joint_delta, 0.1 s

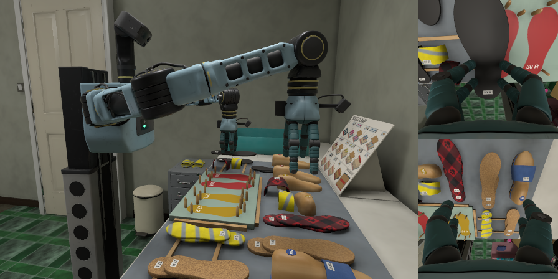R joints 99 44 -81 55 -94 106 -74, 580 -380 230, 0 0 -100, -9 -100 0, 112, tips 19 -66 131, 19 66 131, -19 66 131, -19 -66 131. L joints 97 46 -93 114 -85 90 -33, 423 142 136, 0 1 -100, -19 -98 -1, 38, tips 18 26 131, 19 -29 131, -19 -27 131, -19 25 131. Torso joints 643. Base. Camera 439 -933 366, -9 98 -17, 100 9 0

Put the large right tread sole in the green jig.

R500500500500500500500500t500500500i500500500m500500500r500500500 L491352504458501483605485t500478492i500534486m500533486r500469487 B500500500
